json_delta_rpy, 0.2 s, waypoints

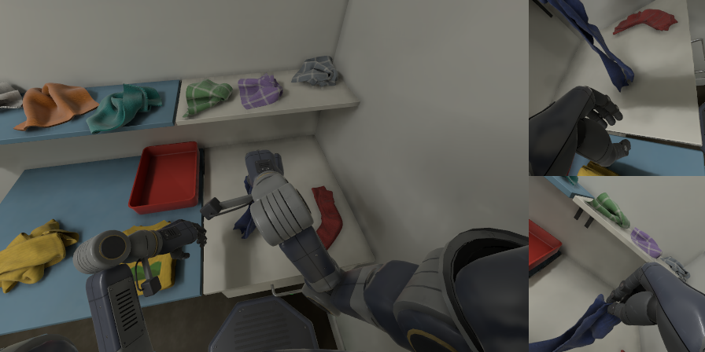R 415 -48 1034, 37 0 -93, 93 0 37, 0, tips 15 43 125, 22 53 126, 2 49 126, -12 47 121, -27 49 109. L 330 152 851, 0 -2 -100, -57 82 -2, 31, tips 15 -24 124, 21 -70 125, 4 -70 125, -12 -71 122, -28 -73 109. Base. Head -10 52. Camera 111 -17 1435, 60 -10 -79, -17 -98 0

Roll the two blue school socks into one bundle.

{"right": {"position": {"x": -0.4, "y": 0.0, "z": 19.9}, "thumb": {"thumb_x": 6.5, "thumb_y": 41.9, "thumb_z": -24.8}, "index": {"index_x": -4.1, "index_y": -25.6, "index_z": -12.5}, "middle": {"middle_x": 4.0, "middle_y": -12.6, "middle_z": -7.1}, "ring": {"ring_x": 0.0, "ring_y": 0.3, "ring_z": -0.3}, "little": {"little_x": 0.1, "little_y": 0.8, "little_z": 0.0}}, "left": {"position": {"x": 0.1, "y": 0.2, "z": -0.1}, "rotation": {"roll": 0.0, "pitch": -0.1, "yaw": 0.0}, "thumb": {"thumb_x": 0.1, "thumb_y": 0.1, "thumb_z": 0.0}, "index": {"index_x": 0.0, "index_y": 0.3, "index_z": -0.3}, "middle": {"middle_x": 0.0, "middle_y": -0.5, "middle_z": -0.3}, "ring": {"ring_x": 0.0, "ring_y": -0.5, "ring_z": 0.0}, "little": {"little_x": 0.1, "little_y": -0.5, "little_z": -0.1}}}
